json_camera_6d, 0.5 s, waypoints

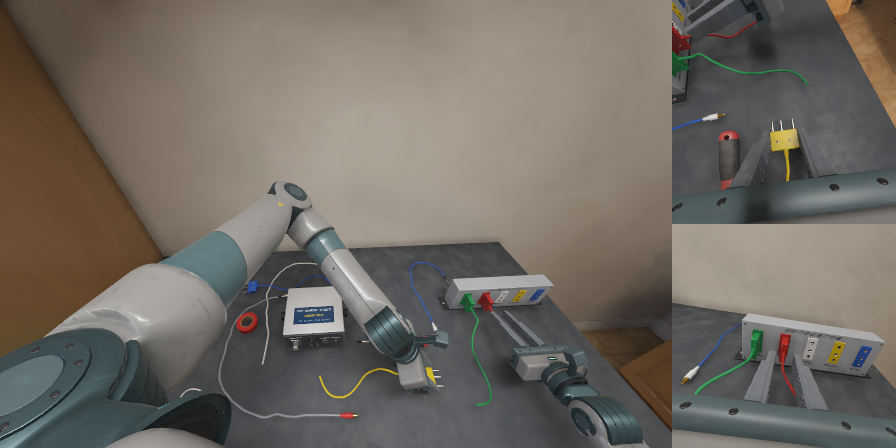R 468 264 665, -5 -35 93, 100 -4 4, 28. L 233 379 584, 52 68 51, -2 61 -79, 44. Base. Head 29 38. Camera 694, 0 -79 -61
{"right": {"position": [0.468, 0.264, 0.665], "rotation": [-0.028, -0.934, -0.355, 0.998, -0.045, 0.039], "gripper": 0.028}, "left": {"position": [0.233, 0.379, 0.584], "rotation": [0.851, -0.405, -0.334, -0.022, 0.608, -0.794], "gripper": 0.044}, "base": [0.000, 0.000, 0.000], "head": [0.506, 0.655]}

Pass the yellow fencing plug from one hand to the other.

{"right": {"position": [0.468, 0.264, 0.664], "rotation": [-0.028, -0.933, -0.359, 0.998, -0.045, 0.039], "gripper": 0.028}, "left": {"position": [0.337, 0.257, 0.550], "rotation": [0.605, -0.796, 0.022, 0.309, 0.209, -0.928], "gripper": 0.034}, "base": [0.000, 0.000, 0.000], "head": [0.506, 0.655]}
